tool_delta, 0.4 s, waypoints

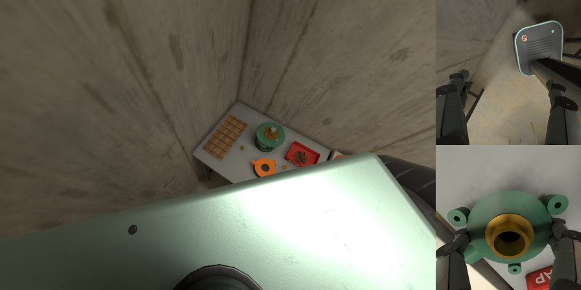R 432 847 129, 1 100 0, -45 1 89, 113, tips 0 -65 147, 12 65 147, -12 65 147. L -273 813 -106, 0 100 0, 100 0 -4, 126, tips 0 75 146, 12 -74 147, -12 -74 147. Base. Camera 867, 0 90 44, 100 0 0

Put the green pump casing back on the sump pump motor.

R506506473500500500485t500552496i500456500m500455500 L501499500500500500500t500500500i500500500m500500500 B500500500
